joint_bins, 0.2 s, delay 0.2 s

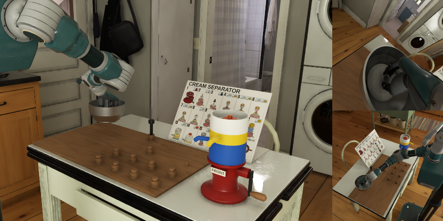R joints 57 5 -84 69 22 -67 75, 597 120 870, -1 0 -100, 100 2 -1, 17, tips 14 30 124, 24 62 125, 7 62 125, -10 42 56, -22 42 51. Torso joints 816. Camera -517 -962 1329, 80 53 -27, 56 -83 2

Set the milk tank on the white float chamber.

130 151 132 159 130 111 136 5 128 128 128 128 128 128 128 128 128 128 128 128 128 128 128 128
